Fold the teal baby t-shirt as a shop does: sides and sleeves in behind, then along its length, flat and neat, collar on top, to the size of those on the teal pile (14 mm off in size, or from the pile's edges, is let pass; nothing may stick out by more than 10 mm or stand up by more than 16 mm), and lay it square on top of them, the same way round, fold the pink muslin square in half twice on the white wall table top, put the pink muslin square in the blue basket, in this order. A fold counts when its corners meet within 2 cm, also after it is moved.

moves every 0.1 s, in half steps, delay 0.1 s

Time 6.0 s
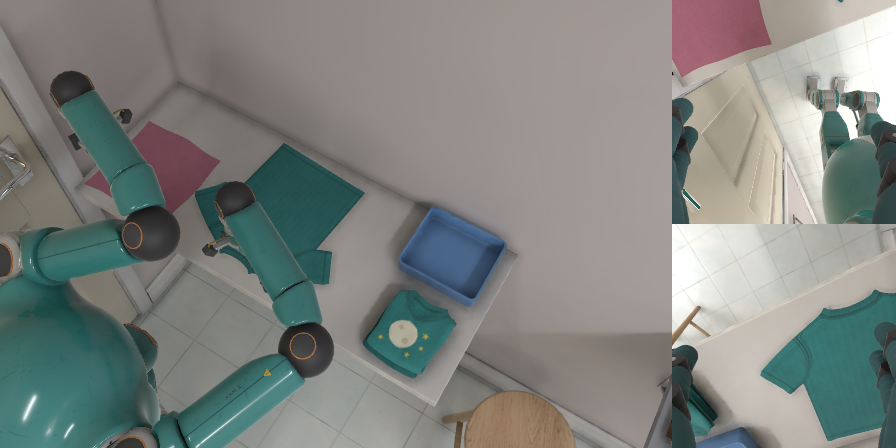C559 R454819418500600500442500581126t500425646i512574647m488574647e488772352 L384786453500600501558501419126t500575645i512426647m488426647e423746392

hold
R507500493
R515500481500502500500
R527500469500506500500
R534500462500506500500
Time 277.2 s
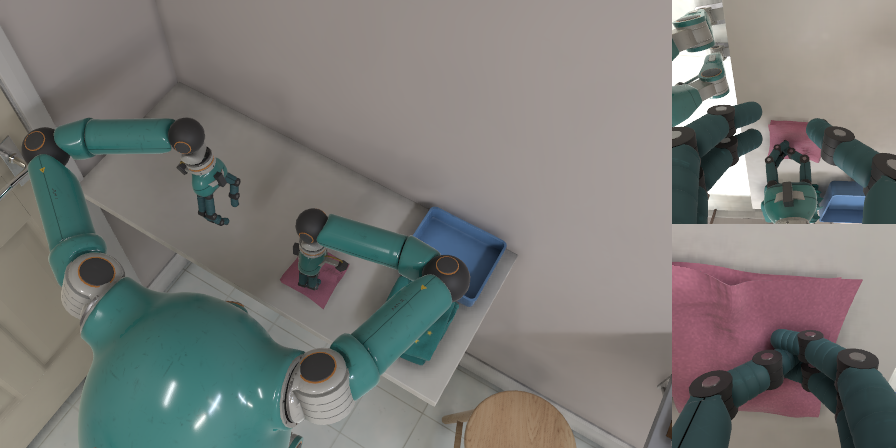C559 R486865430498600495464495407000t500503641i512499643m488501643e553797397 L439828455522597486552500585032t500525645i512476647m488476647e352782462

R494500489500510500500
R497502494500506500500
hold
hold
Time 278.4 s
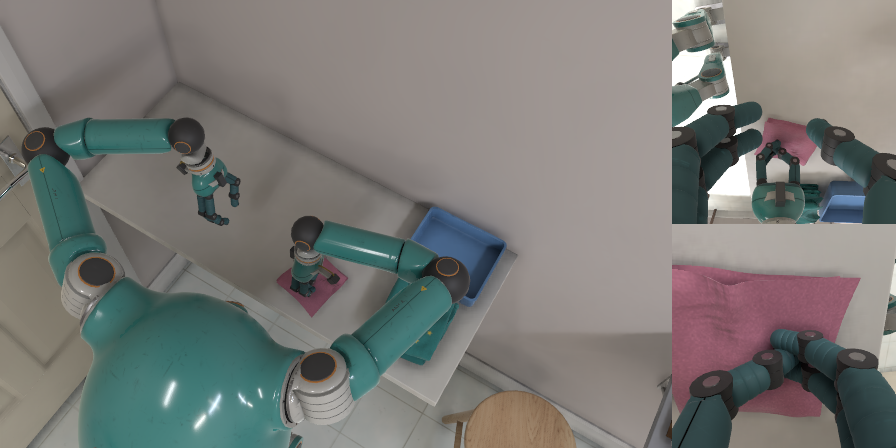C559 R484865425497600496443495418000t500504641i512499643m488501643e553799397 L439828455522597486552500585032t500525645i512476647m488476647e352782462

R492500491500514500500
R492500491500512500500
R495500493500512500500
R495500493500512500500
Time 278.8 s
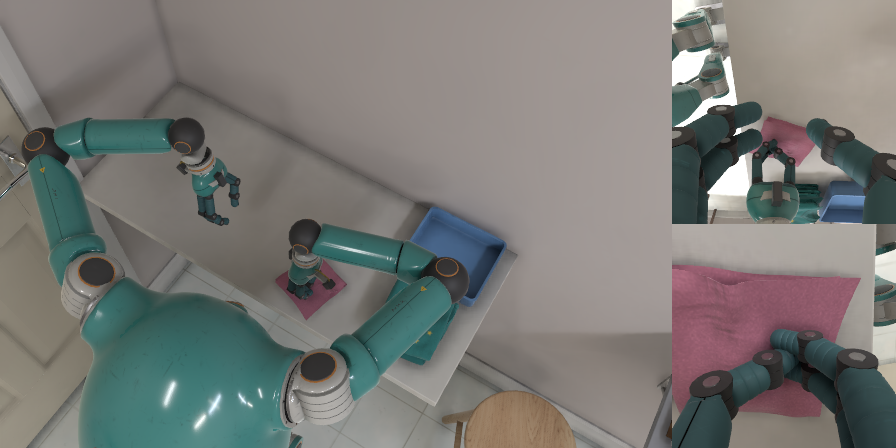C559 R482865423497600496436495424000t500504641i512499643m488501643e553799397 L439828455522597486552500585032t500525645i512476647m488476647e352782462

R494500491500512500500
R494500491500512500500
R494500491500512500500e500496502
R493502493500512500500
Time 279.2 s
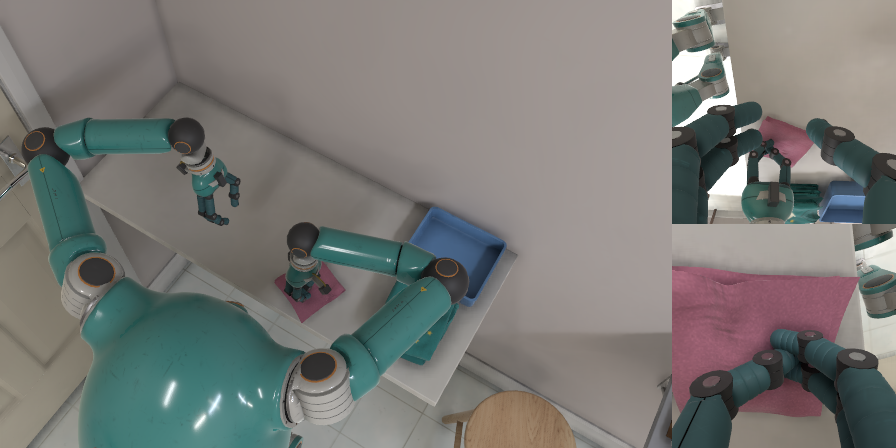C559 R481865422497600496429495430000t500504641i512499643m488501643e553800397 L439828455522597486552500585032t500525645i512476647m488476647e352782462

R495500493500512500500
R494500491500512500500
R494502491500510500500
R494502491500510500500
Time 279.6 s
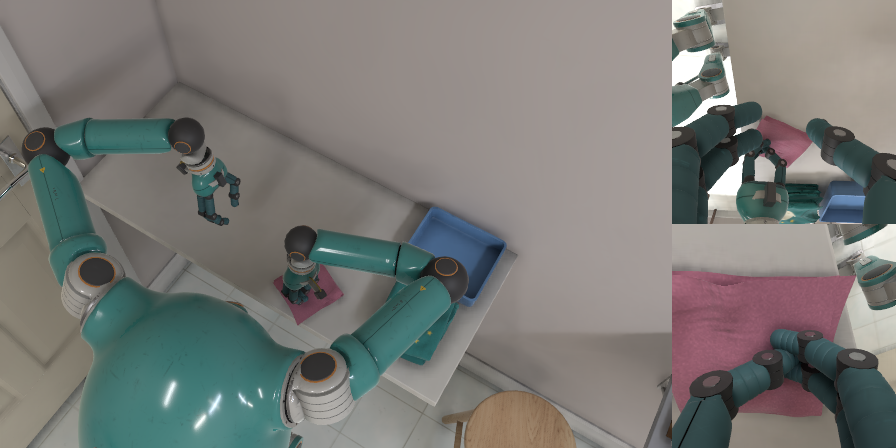C559 R480865420496600497423495437000t500504641i512499643m488501643e553800397 L439828455522597486552500585032t500525645i512476647m488476647e352782462

R494500491500510500500
R494500491500510500500
R494500491500510500500
R494500491498510500500
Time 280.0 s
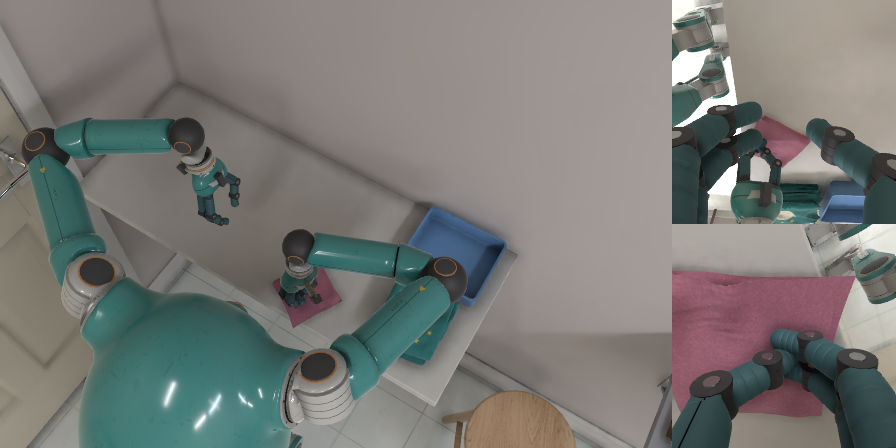C559 R479865418496600497418495443000t500504641i512499643m488501643e553800398 L439828455522597486552500585032t500525645i512476647m488476647e352782462

R492500491498510500500
R495500493500508500500
R497500494
R500500498500502500500
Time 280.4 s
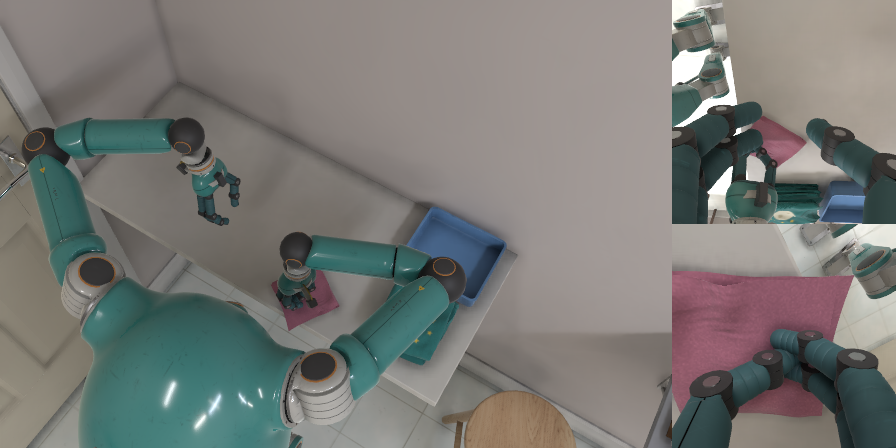C559 R477865416496600497415495448000t500504641i512499643m488501643e552801398 L439828455522597486552500585032t500525645i512476647m488476647e352782462

hold
hold
R497502496500502502500
R495502493500504500500
R494500491500506500500
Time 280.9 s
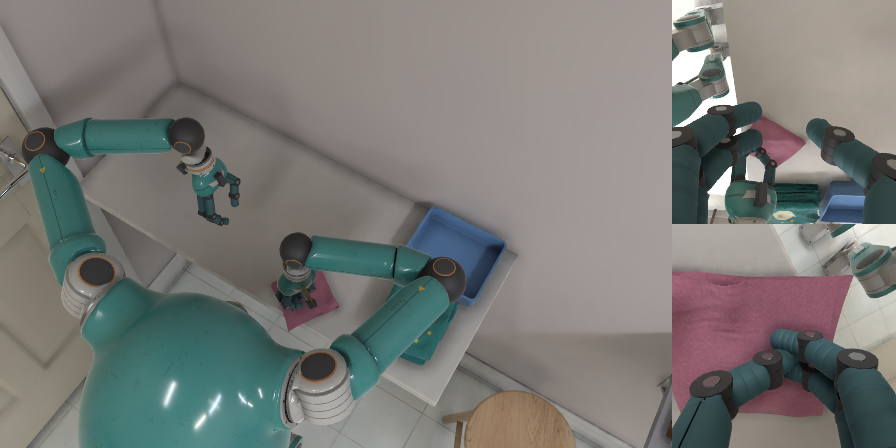C559 R477865416495600497414495449000t500504641i512499643m488501643e552801398 L439828455522597486552500585032t500525645i512476647m488476647e352782462

R494500491
R494500491500504500500
R494500491500504500500
R495500493
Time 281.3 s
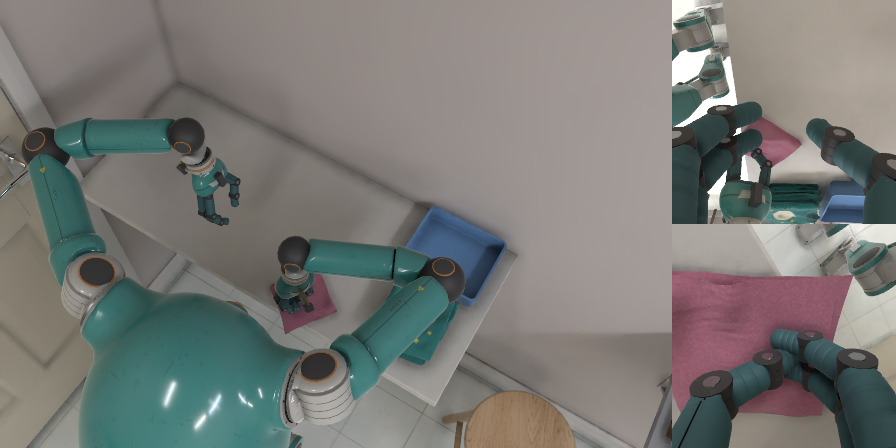C559 R476865414496600497412495452000t500504641i512499643m488501643e552802398 L439828455522597486552500585032t500525645i512476647m488476647e352782462

R495502495
hold
R500500498
hold
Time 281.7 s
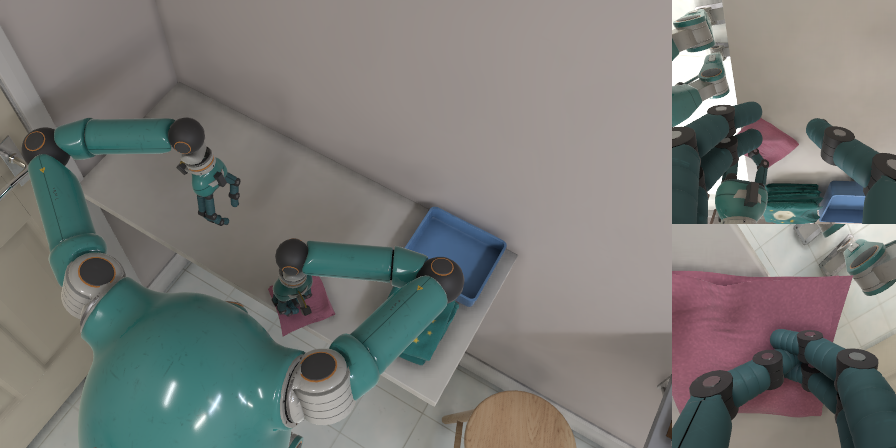C559 R475865413495600498412495453000t500504641i512499643m488501643e551802399 L439828455522597486552500585032t500525645i512476647m488476647e352782462

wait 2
R500494500
R500488500
R500480502
R500472500
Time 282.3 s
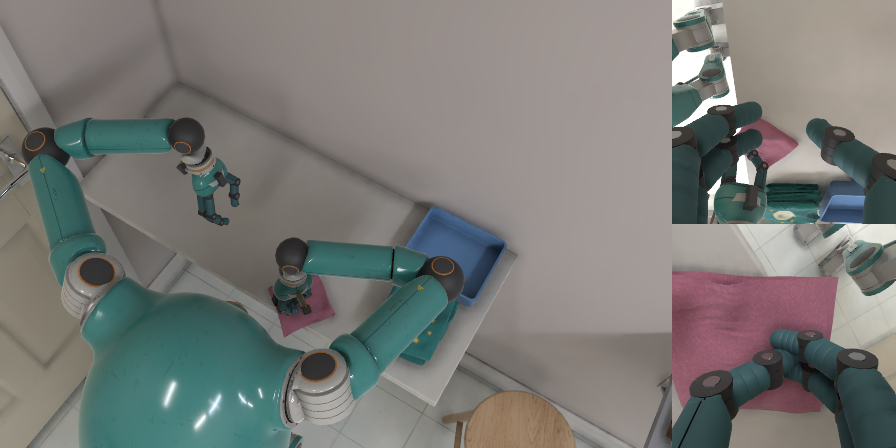C559 R475863413495600497412495453000t500504641i512499643m488501643e551801399 L439828455522597486552500585032t500525645i512476647m488476647e352782462

R502462498500494500500
R506456497500486500500
R508454497500482500500t500519487i500484491m500484491
R509456494500478500500t500513490i500489494m500489494
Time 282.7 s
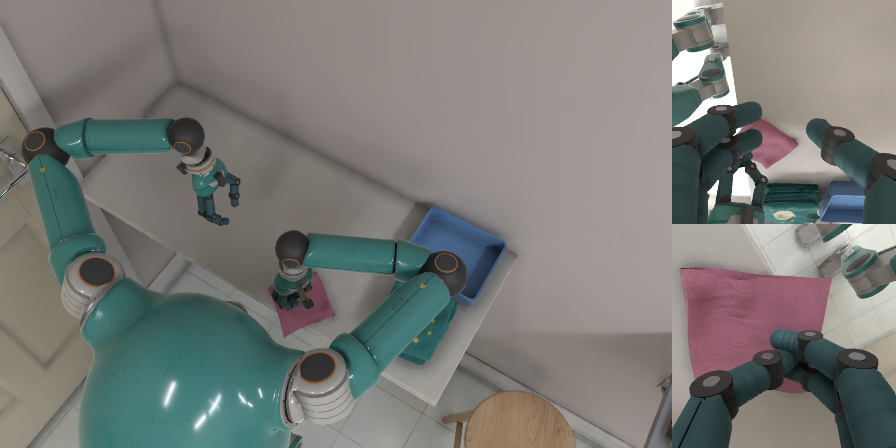C559 R476855412496600497415495447000t500504641i512499643m488501643e552796399 L439828455522597486552500585032t500525645i512476647m488476647e352782462

R508462497500476500500t500508494i500493497m500494497
R506470497500478500500t500502498i500498500m500499500
R504484497t500496501i500503502m500503502
R502494500500496500500t500494502i500505502m500505502
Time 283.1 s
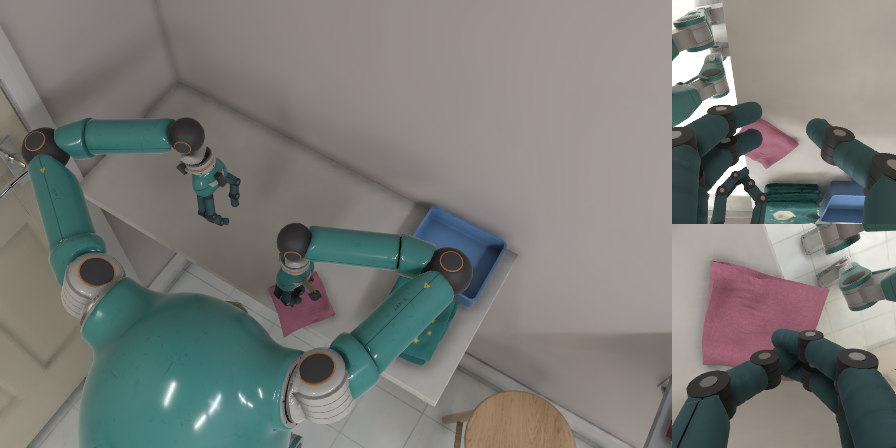C559 R478847411496600497425495434000t500501641i512500645m488503644e553791398 L439828455522597486552500585032t500525645i512476647m488476647e352782462

R500500500m500505502
Ri500505502
Rt500495502
Rt500495501m500504501
Rt500494501i500505502 B497501499
Rm500505502 B487502496
